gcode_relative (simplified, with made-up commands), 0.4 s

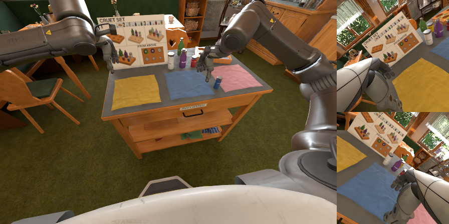R 587 -266 930, 0 0 -100, 100 2 0, 70, tips 11 7 134, 25 93 135, 6 93 135, -11 94 131. L 652 151 980, 0 0 -100, -100 0 0, 69, tips 12 -8 134, 25 -93 136, 6 -93 135, -11 -94 131. Base. Camera 129 -14 1253, 61 -10 -79, -17 -99 0

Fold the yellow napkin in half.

T1 G91 G1 X21.3 Y63.4 Z-2.8 A-0.2 B-0.1 C1.3 S60.0
T1 M100 (thumb) 1.2 5.6 0.1
T1 M100 (index) 0.0 -4.8 -0.1
T1 M100 (middle) 0.0 -3.0 0.0
T1 M100 (ring) 0.0 -3.3 0.0
T2 G91 G1 X6.6 Y17.5 Z-23.4 A0.0 B-0.2 C-0.3 S62.8
T2 M100 (thumb) -0.3 -2.9 0.2
T2 M100 (index) 0.0 4.1 0.1
T2 M100 (middle) 0.0 4.0 0.1
T2 M100 (ring) 0.1 3.8 0.0
